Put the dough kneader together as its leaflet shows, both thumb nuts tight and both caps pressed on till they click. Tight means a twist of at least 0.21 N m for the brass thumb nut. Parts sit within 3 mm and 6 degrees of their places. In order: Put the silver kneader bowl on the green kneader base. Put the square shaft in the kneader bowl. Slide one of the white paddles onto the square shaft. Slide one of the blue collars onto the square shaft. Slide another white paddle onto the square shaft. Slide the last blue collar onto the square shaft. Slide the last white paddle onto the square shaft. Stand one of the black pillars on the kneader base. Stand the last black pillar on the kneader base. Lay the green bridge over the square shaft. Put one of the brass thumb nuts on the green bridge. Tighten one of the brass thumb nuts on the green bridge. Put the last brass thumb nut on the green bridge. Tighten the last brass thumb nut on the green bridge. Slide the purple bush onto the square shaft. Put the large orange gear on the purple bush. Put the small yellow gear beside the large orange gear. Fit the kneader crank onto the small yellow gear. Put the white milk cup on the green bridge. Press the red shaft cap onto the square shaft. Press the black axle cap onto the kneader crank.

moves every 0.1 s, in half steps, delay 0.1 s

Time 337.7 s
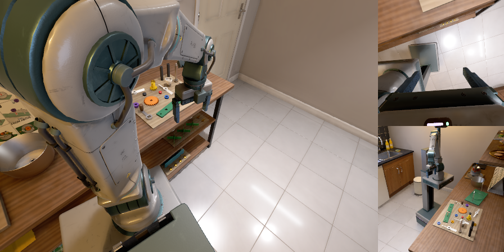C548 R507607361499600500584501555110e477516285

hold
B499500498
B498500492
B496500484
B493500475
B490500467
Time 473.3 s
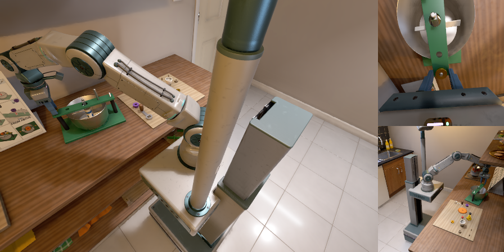C548 R358636389499600501570501428037e440556362

R500498500501386498500
R500498500499386497500e509498533
R502498501499386497500
R502500501501386498500
R500500500501386498500
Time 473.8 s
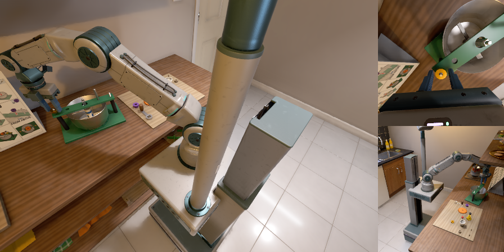C548 R358636389500600501598500521037e442555370

R500500500501386498500
R500500500501386498500
R502500501501386498500
R500500500501386498500
R500500500499386497500
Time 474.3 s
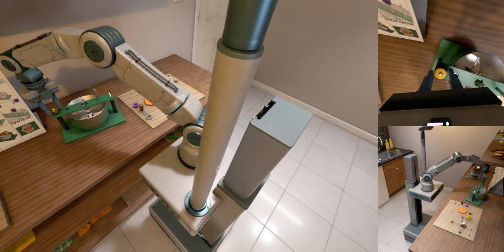C548 R358636389500600501533499594037e443556375

R500500500499386497500
R500500500501386498500
R500500500500386500500
R502500501500386500500
R502500501501386498500
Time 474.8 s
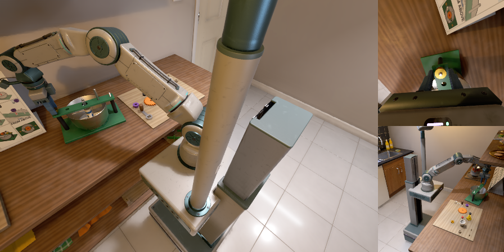C548 R358636389500600501437499578037e444557382

R500500500501386498500
R500500500501388498500
R500500500501388498500
R500500500501386498500
R500500500500386500500e505514527
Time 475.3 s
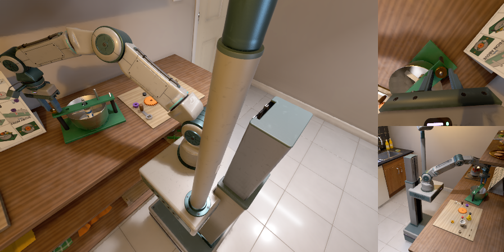C548 R358636389500600501401500488037e444560387

R502500501500386500500
R502500501500396500500
R500498500501412498500
R500502500501440498500
R500504500500472500500
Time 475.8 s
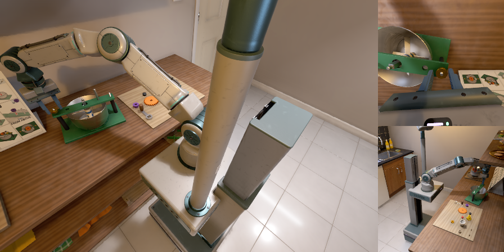C548 R358636389500600501441501419037e445563392

R500504500
hold
R500500500500500500463
hold
hold
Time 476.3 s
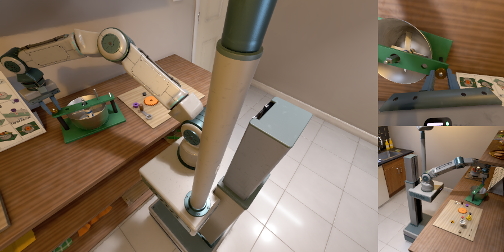C548 R358637389500600501444500417028e445563392

hold
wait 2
R502500501500528500500
R502500501500558500500
R502500501500588500500
R502498501499604502500
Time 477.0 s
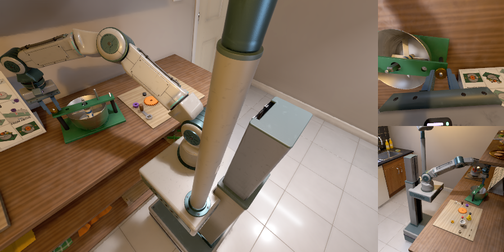C548 R358637389500600501419501442028e445562390

R502498501499614502500
R502498501499614502500
R502498501499614502500
R502498501499616502500
R502498501501616503500e497490483
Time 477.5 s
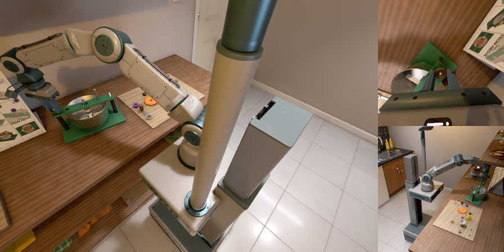C548 R358637389500600501407500538028e444559384

R500498500501614503500
R499498502499614502500
R499498502499616502500
R499498502501616503500
R499498502501614503500
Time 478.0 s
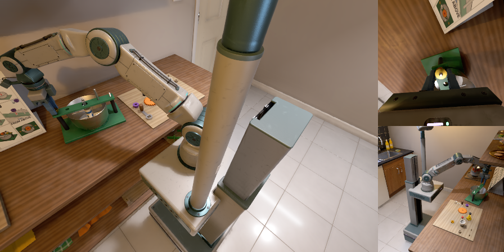C548 R359637389500600501484500599028e443557379

R499498502501614503500
R499498502499614502500
R499498502499616502500
R499498502501616503500
R499498502501614503500
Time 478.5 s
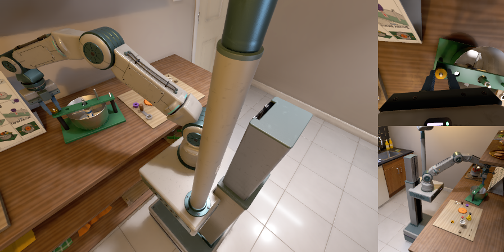C548 R358637389500600500576499565028e442556372

R499498502501614503500
R501498503499614502500
R501498503501616503500
R501498503501616503500
R501498503501614503500
